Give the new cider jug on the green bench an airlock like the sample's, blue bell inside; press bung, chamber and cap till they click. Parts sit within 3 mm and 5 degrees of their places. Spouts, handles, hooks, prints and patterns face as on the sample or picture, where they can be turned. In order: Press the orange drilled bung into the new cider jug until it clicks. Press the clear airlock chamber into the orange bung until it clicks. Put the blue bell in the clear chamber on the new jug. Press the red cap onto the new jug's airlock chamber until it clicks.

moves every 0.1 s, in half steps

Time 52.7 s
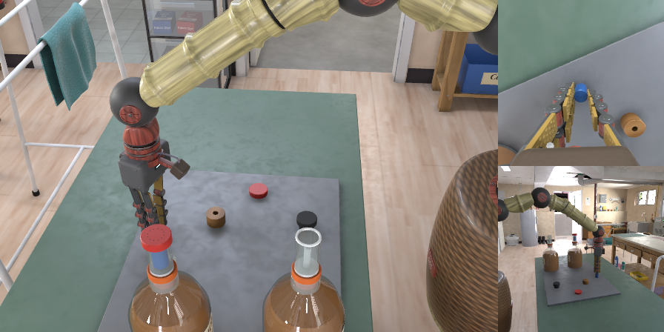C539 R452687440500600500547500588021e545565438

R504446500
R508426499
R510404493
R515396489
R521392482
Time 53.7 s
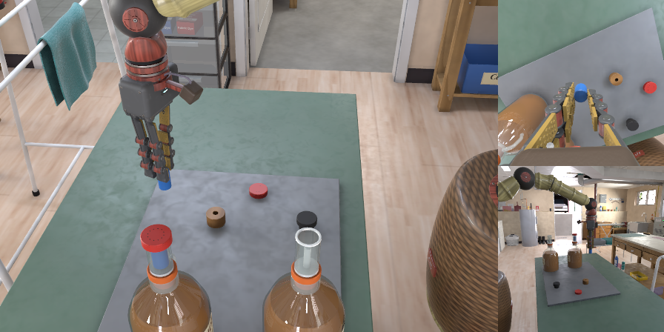C539 R462641429499600500547500588021e565541433

R557422446
R560428443
R565436438
R566442438
R569448434
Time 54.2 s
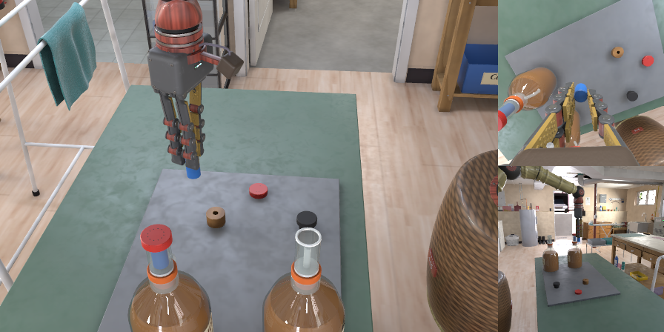C539 R478624413499600500547500588021e581529428

R570452432
R574458430
R576464429
R575470427
R575474427
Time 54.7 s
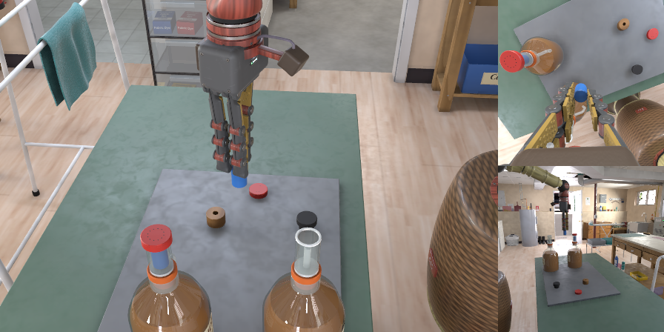C539 R497614394499600500547500588021e597522423

R577480426
R577484426
R568490432
R558494444
R540496462
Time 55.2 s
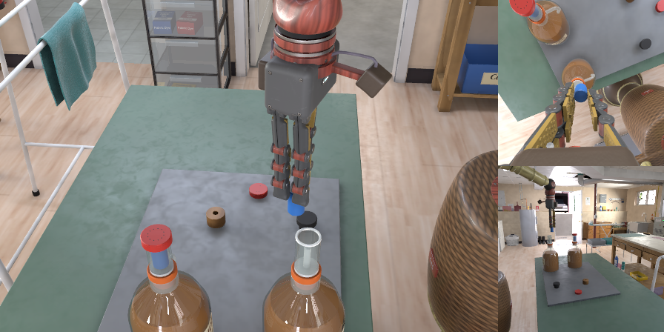C539 R514610377499600501547500588021e608518421

R525498478
R511498491
hold
hold
hold
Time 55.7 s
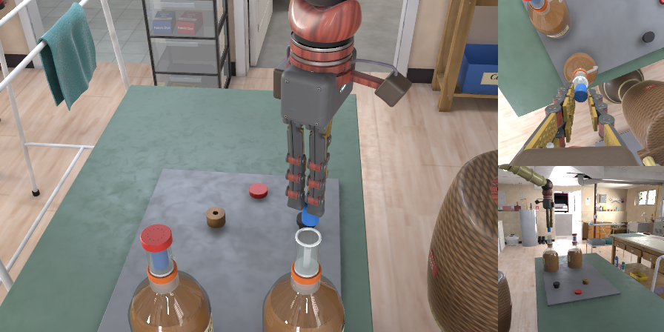C539 R518611372500600500547500588021e610518421

R503508501
R503520501
R503532501
R501536502
R501538502
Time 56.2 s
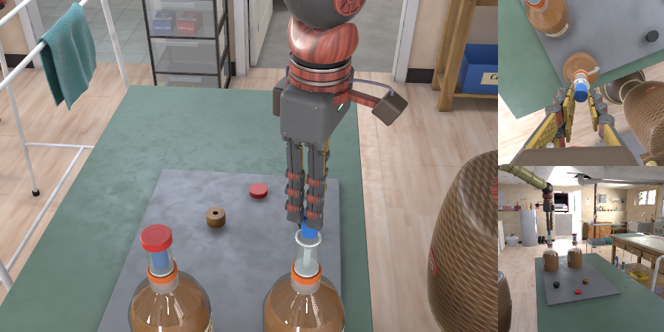C539 R518617372500600500547500588021e608519420

R501534502
R503528503
R503522503
R503510503
hold
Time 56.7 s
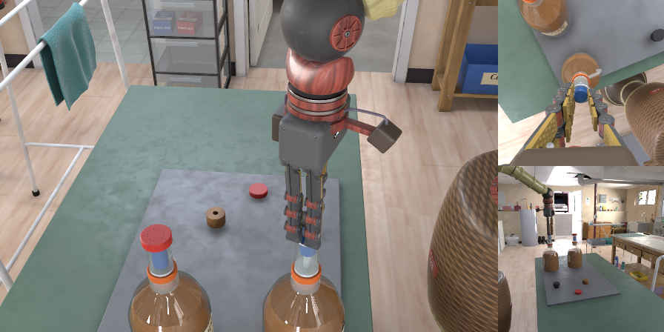C539 R518625372500600500547500588021e606520419

R503496501
hold
R503496501500500500506
hold
hold
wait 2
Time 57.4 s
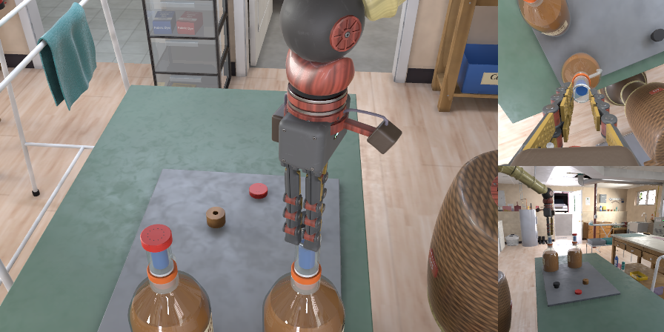C539 R518625372500600500547500588027e606520419

hold
hold
hold
hold
R502486504501500502535
R502474505
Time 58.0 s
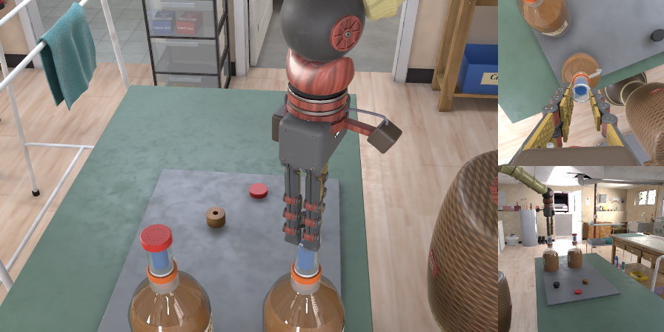C539 R518624372500600500547500588027e606520419

R502468514
R500472530
R496482554
R491494578
R488508597
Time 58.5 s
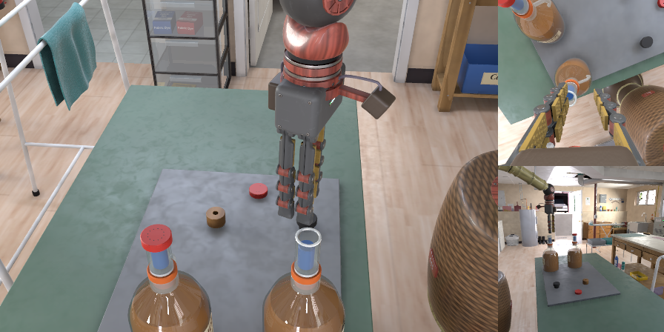C539 R517619382500600500547500588046e610519423

R488518606
R489526608500500500500
R488532606
R487536604
R487538604
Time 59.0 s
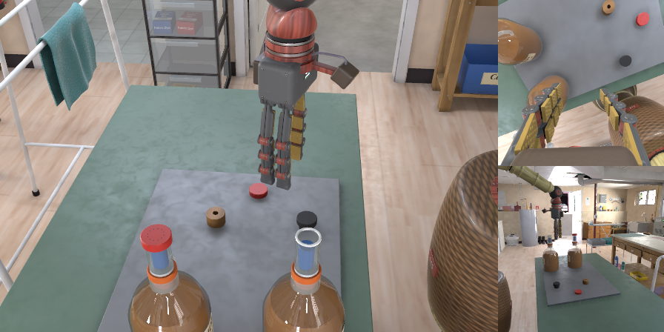C539 R513627410500600499547501588062e609519430

R489540603
R489542603
R488546602
R488550602
R487552600
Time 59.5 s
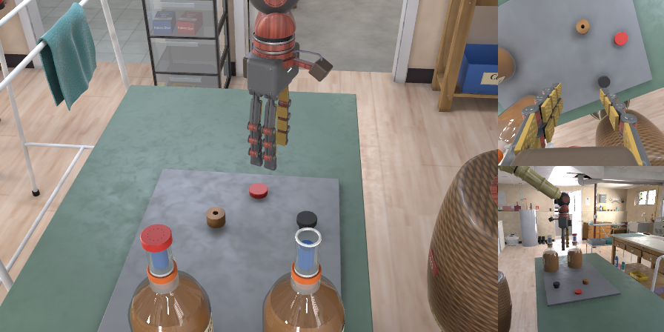C539 R509638434500600499547501588062e603521436

R488556597
R489560594
R488562591
R490568585
R492576580
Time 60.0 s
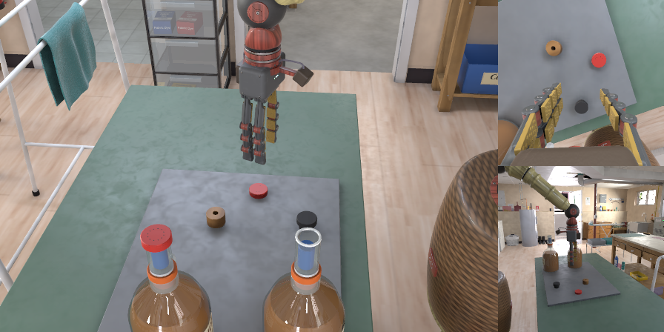C539 R506656462500600499547501588062e591528445

R490582572
R492588561
R495588542
R498578525503500501500
R501558508
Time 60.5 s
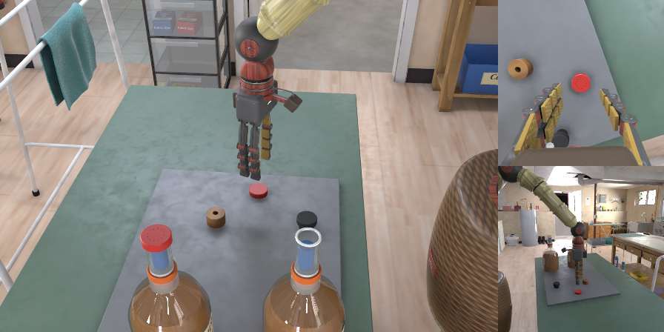C539 R504677475500600499547501588062e578538453

R501534502
R501514497
hold
R502498499
hold
hold
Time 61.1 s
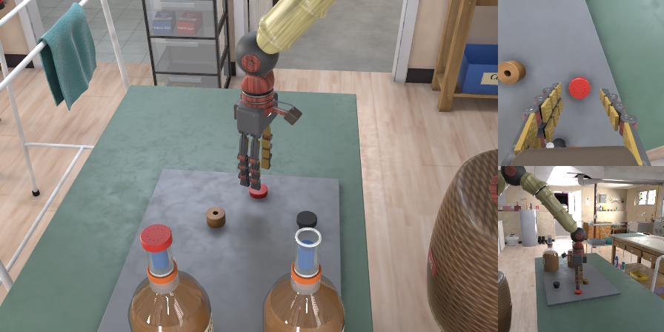C539 R504684476500600500547500588062e576540454

hold
R501496497
hold
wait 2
R502504499
R501514497
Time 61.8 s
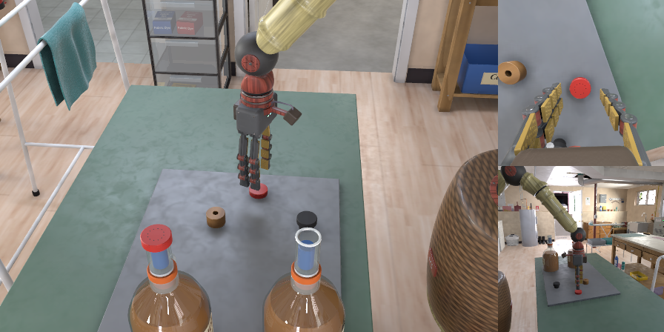C539 R503684476500600500547500588062e575541454

R501526497
R500532500
R500530500
R502522499500500500473
R502516499
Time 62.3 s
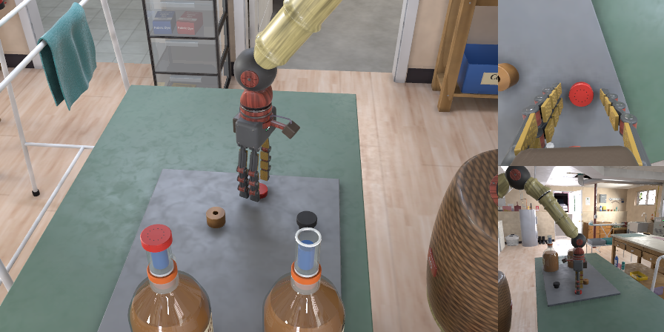C539 R503692475500600500547500588062e571545455

R504512498
R504506498
hold
R503498501
hold
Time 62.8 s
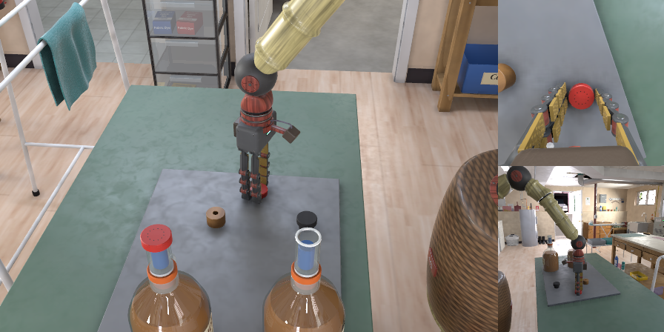C539 R503694475500600500547500588043e570546455

hold
hold
R502486499
R502472499500500500493
R502450499500500500504
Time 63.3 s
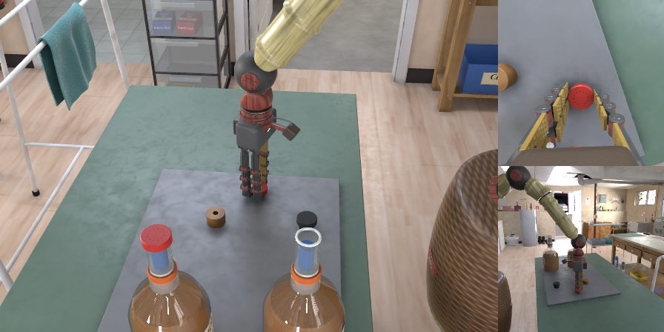C539 R503692475500600500547500588040e571544455

R505430496
R504408489
R504398481500502500500
R505396472500504500500
R506398464500506500500
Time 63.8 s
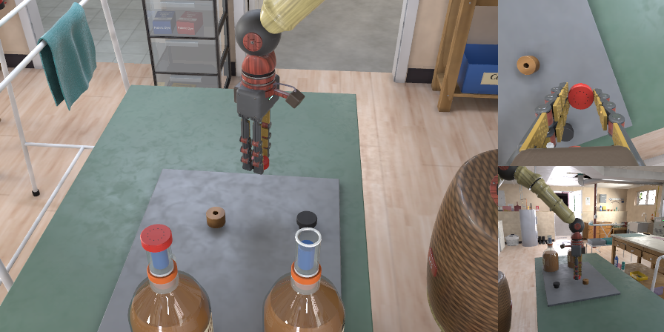C539 R504669472499600500548500588040e584533450

R508402455499506498500
R509406446499506498500
R512414438499506498500
R513418431497506499500
R514424424497506499500
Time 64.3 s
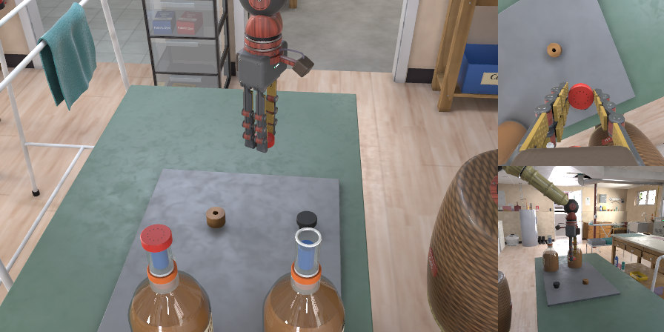C539 R506646457500600500553500585040e597524442

R513428420499508498500
R515436415499508498500
R515442410498508501500
R516448408498508501500
R516454408497506499500
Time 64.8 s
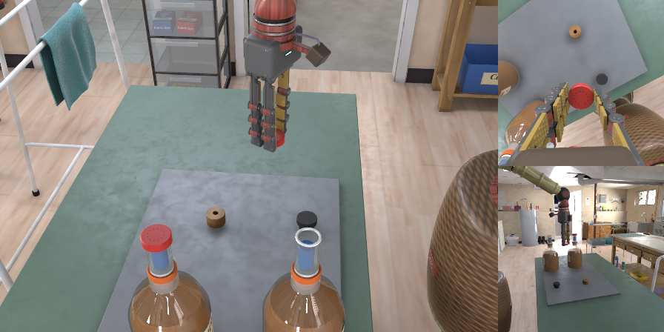C539 R509630433499600501559500581040e608519435

R517460405497506499500
R515462401497508499500
R517466400497508499500
R517472400497506499500
R516476399498506501500
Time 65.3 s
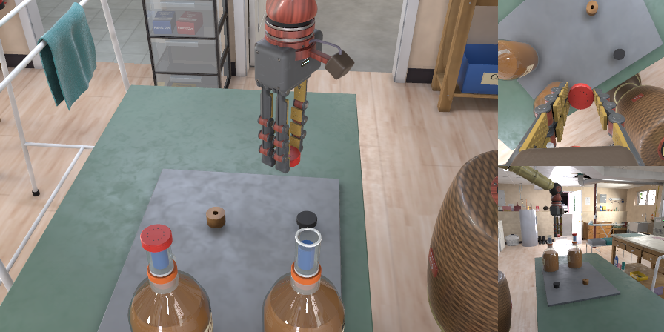C539 R513621410500600501563500578040e611518429

R515478397498506501500
R517482396497506499500
R516488399497504499500
R515492410
R515496425498502501500
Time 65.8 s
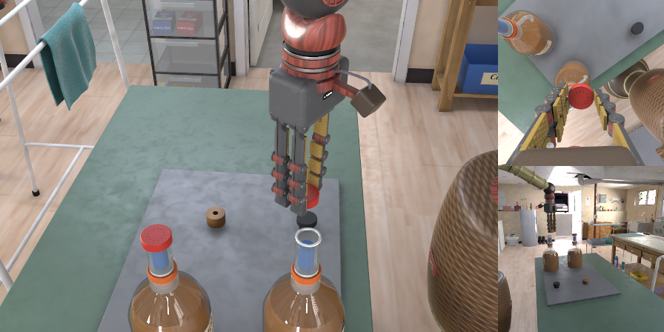C539 R517617380500600501566499575040e610519423

R511496447
R509498470
R503498488
hold
hold
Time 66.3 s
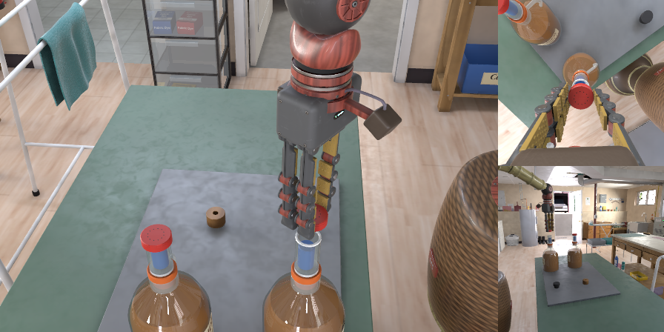C539 R519617372500600500567500574040e609519420

hold
hold
hold
R503496503
R504496505
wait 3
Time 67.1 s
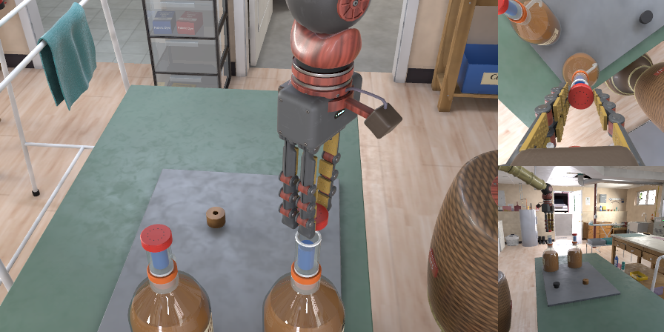C539 R519617372500600500567500574040e609519420

R501504502500500500490
R499514503
R499526503
R501530502
R502528504
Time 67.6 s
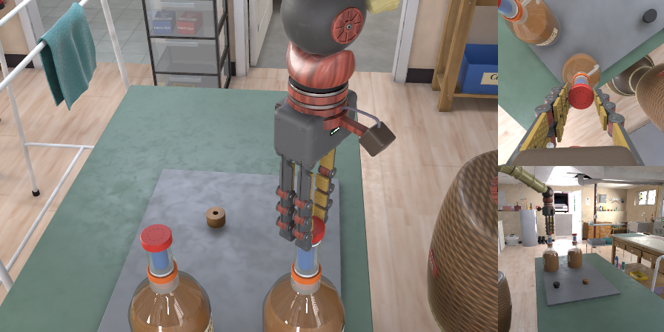C539 R518624372500600500567500574040e607520419

R503520503
R503514503
R503512501
hold
hold
R503506503
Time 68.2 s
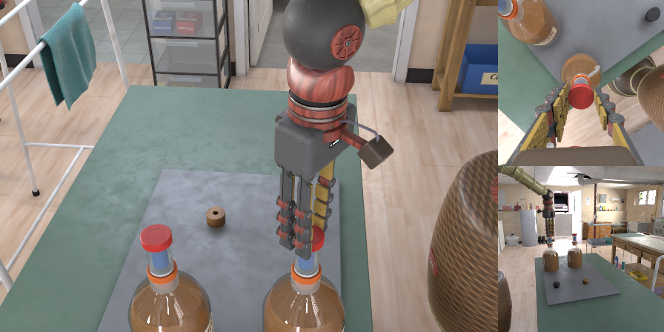C539 R518627372500600500567500574039e606521419

R506512504501500497500
R506516504
R506522504
R506526504
R508528503
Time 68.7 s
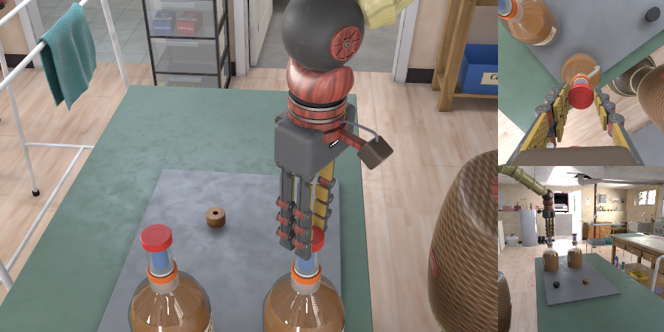C539 R518627372500600500567500574039e605521418

hold
hold
R506520504
R506512504
R505506502500500500500
R503498503
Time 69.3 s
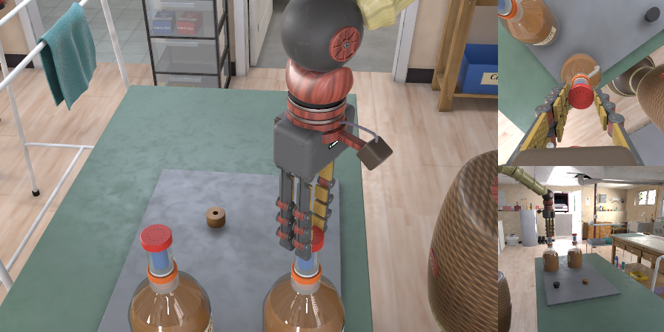C539 R518627372500600500567500574039e605521418

R503494503
R503492503
hold
hold
R503490503498500501515
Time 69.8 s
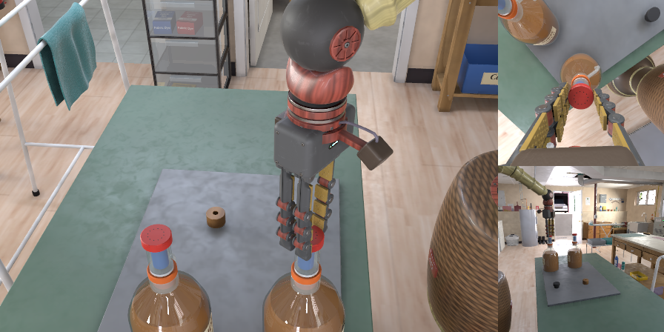C539 R518627372500600500567500574039e606521419

hold
R503490501500500500500
hold
hold
R503498503
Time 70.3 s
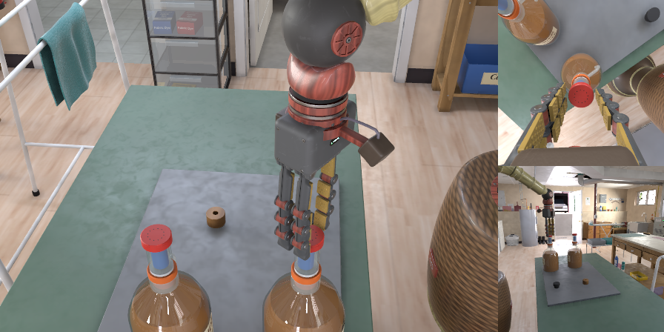C539 R518626372500600500567500574051e606520419

hold
hold
hold
hold
R503486503500500500516
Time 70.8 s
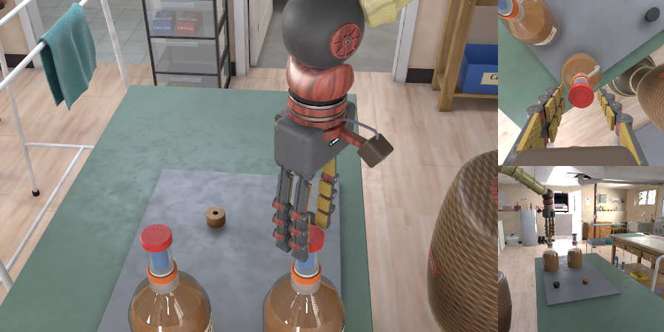C539 R518626372500600500567500574055e606521419

R505472502
R510456498
R517444490
R534434474
R549432458
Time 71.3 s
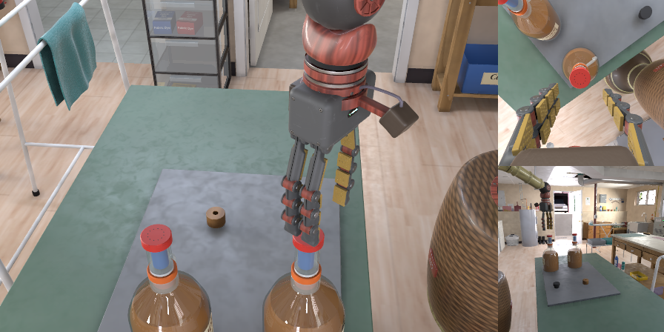C539 R523613368500600500567500574070e611518420

R556438453
R551450458
R539468470
R523480483
R510490493
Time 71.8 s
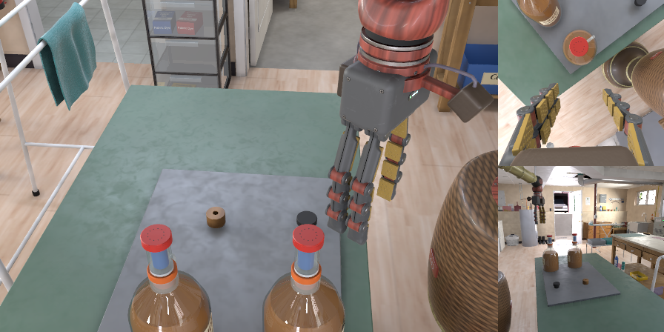C539 R533604359500600500567500574071e617517421

hold
R503498503
hold
hold
hold
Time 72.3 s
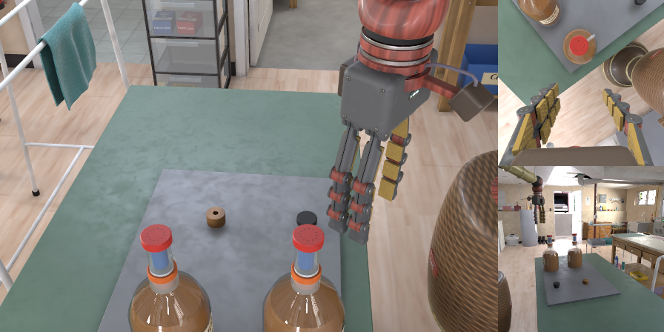C539 R533604359500600500567500574071e617517421

hold
hold
hold
hold
hold
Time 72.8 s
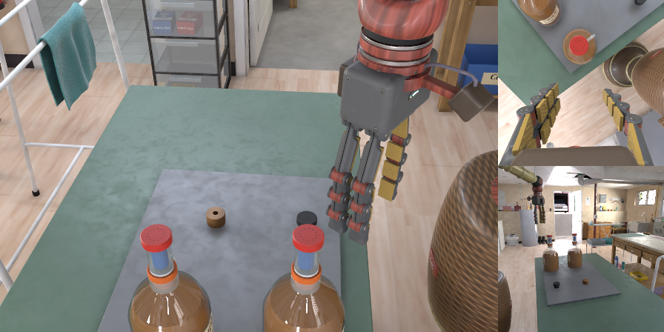C539 R533604359500600500567500574071e617517421

done
